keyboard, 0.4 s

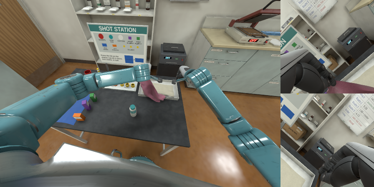R 246 409 451, 5 95 31, 13 -32 94, 0, tips 13 42 124, 23 51 126, 4 54 126. L 45 409 478, 5 95 31, -12 32 -94, 0, tips 11 -49 120, 20 -39 121, 4 -58 124. Base. Camera 609, 0 78 63, 100 0 0

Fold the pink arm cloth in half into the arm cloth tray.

R> thumb 2 17 -8 index -2 -13 -6 middle 1 -4 -3
